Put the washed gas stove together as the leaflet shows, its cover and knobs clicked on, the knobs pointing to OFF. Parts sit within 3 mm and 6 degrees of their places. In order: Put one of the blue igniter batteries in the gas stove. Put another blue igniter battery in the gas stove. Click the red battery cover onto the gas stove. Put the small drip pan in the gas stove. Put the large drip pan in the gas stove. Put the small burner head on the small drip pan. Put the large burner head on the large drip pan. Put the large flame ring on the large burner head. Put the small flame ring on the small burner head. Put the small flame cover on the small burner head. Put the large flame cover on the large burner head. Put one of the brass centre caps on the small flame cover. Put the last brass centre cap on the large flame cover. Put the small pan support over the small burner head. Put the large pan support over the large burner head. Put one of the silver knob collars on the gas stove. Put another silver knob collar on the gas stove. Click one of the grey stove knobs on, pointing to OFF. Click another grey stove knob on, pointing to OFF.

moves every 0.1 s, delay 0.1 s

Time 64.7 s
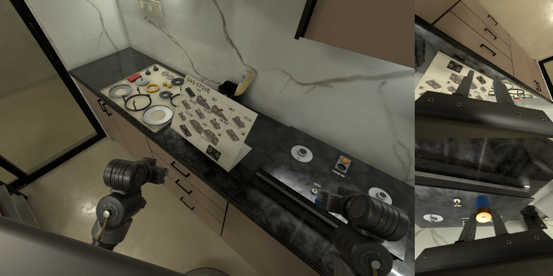C550 R601648316514584553403500525032e572646228 L459648338514583554403500524044e426645249

R542500542498503500500
R543500541496503500500
R543500541494502501500
R543500541492502502500
R543501540491502503500
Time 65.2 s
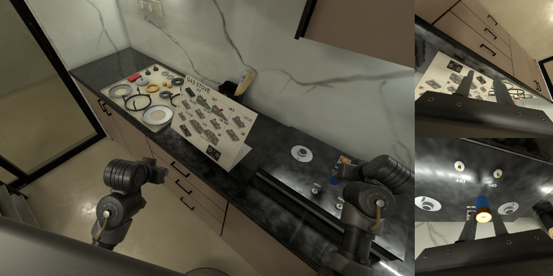C550 R623649338514588545404500529032e581638256 L459648338514583554403500524044e426645249

R542500539491503503500
R538500537493502503500
R533502531495502501500
R527505525496502501500
R516511514
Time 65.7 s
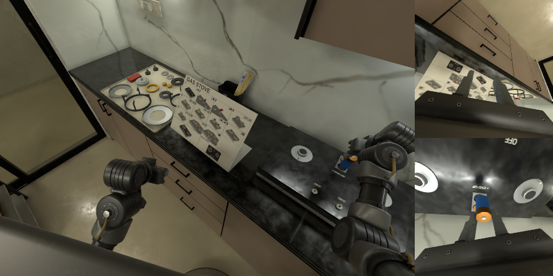C550 R640650354511593534405500532032e592624274 L459648338514583554403500524044e426645249

R507515505
R501513500
hold
hold
hold
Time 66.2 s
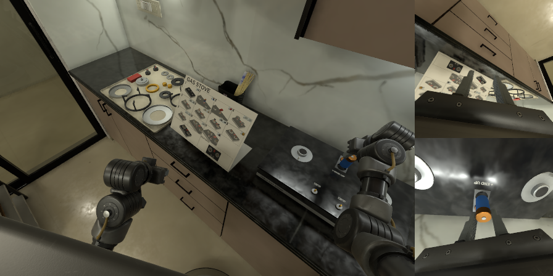C550 R643655357511594533406500533032e593621278 L459648338514583554403500524044e426645249

R500503500499500500500
R500507500
R500507500
R499506499
R499505499
R500504500
